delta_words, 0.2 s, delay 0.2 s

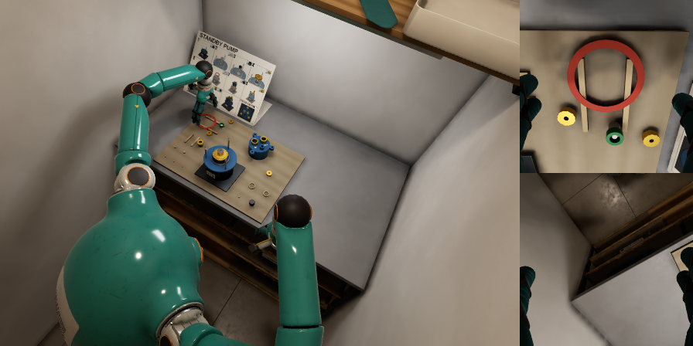R 123 787 296, 0 100 0, -49 0 87, 126, tips 0 -75 146, 12 74 147, -12 74 147. L -134 1069 1063, 0 100 -1, 55 1 84, 121, tips 0 70 146, 12 -69 147, -12 -69 147. Base. Camera 1145, 9 82 57, 99 -11 0

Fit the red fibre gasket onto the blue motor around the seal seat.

R right 0 L left 9 down 3 away 5 cw 21 close 31t500486500i500517500m500520500 B500500500
